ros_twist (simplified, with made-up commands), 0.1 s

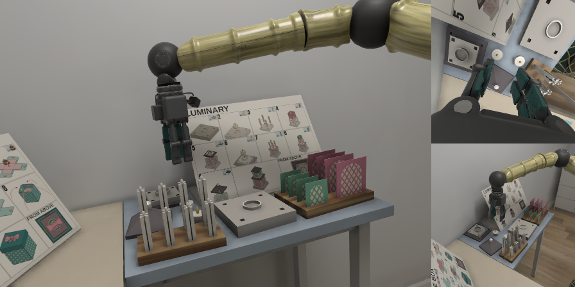R 760 206 167, -1 0 -100, -100 -7 1, 47. Camera 30 365 335, 92 -33 -20, -36 -93 -10

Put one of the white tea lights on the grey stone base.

twist: {linear: {x: 0.069, y: -0.033, z: -0.074}, angular: {x: 0.00, y: 0.02, z: -0.09}}
gripper: {position: 0.046}
